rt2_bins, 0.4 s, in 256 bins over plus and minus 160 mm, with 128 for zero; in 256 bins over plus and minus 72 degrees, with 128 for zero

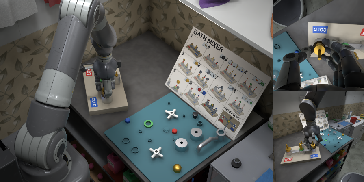R 518 311 99, -1 1 -100, 50 87 0, 32, tips 0 -26 175, 30 19 177, 0 30 179, -30 18 176. Base. Camera -219 -719 1343, 47 53 -71, 75 -66 0

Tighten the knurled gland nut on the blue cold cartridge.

0 127 130 128 127 128 42 225 128 128 128 128 128 128 128 128 128 128 128 128 128 128 128
